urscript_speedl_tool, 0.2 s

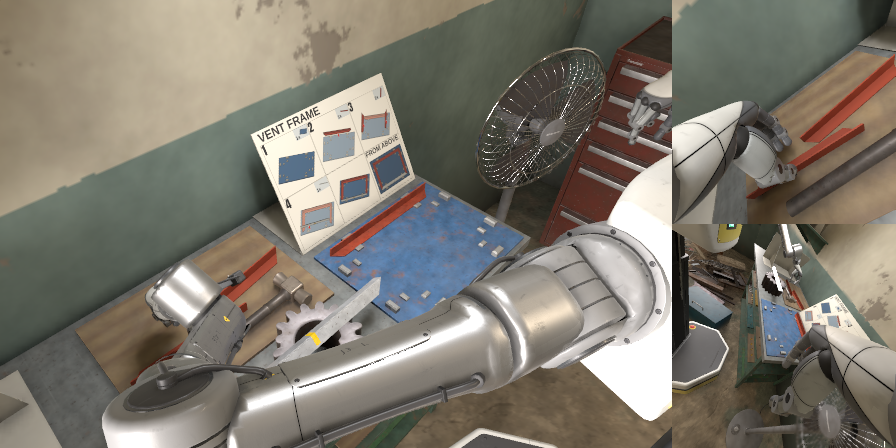R 669 570 894, 0 100 0, -97 0 -23, 31, tips 13 18 134, 16 83 136, 7 47 80, -11 44 71. L -275 754 539, 1 100 0, 70 -1 -72, 29, tips 15 -28 134, 25 -73 135, 7 -73 135, -11 -43 71. Base. Camera 834, 0 68 73, 100 0 0

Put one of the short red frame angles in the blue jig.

speedl(in_tool([0.000, 0.000, 0.000, 0.00, 0.00, 0.00]), a=5) # right
rq_move(177) # right
set_thumb([0.000, 0.000, 0.000]) # right
set_index([0.000, 0.000, 0.000]) # right
set_middle([0.000, 0.000, 0.000]) # right
set_ring([0.000, 0.000, 0.000]) # right
speedl(in_tool([-0.005, 0.000, 0.008, 0.00, 0.00, 0.00]), a=5) # left
rq_move(183) # left
set_thumb([0.000, 0.000, 0.000]) # left
set_index([0.000, 0.000, 0.000]) # left
set_middle([0.000, 0.000, 0.000]) # left
set_ring([0.000, 0.000, 0.000]) # left
set_base([0.000, 0.000, 0.00])
